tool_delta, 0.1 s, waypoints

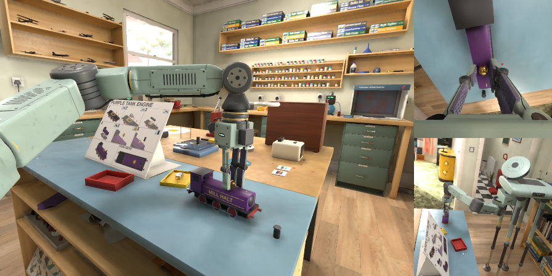R 67 207 487, 0 100 0, 75 0 66, 25. Base. Camera 294, 0 20 98, 100 -2 0

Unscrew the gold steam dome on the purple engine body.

R500501501500500535500 B500500500
